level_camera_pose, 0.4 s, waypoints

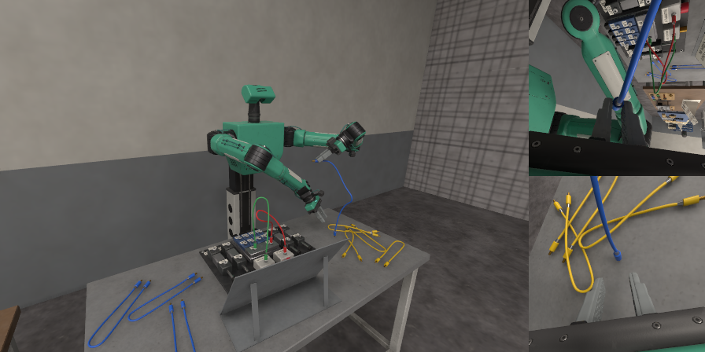R 327 600 1219, 60 80 -11, -45 22 -87, 32. L 265 258 1155, -77 63 -5, 6 0 -100, 13. Base. Camera 706, 0 29 96, 100 -1 0
R582650555560580489455522413032 L566564539423563495506500400013 B500500500

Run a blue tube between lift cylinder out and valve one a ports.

R597668551559580489456521413032 L566564539423563495506500400000
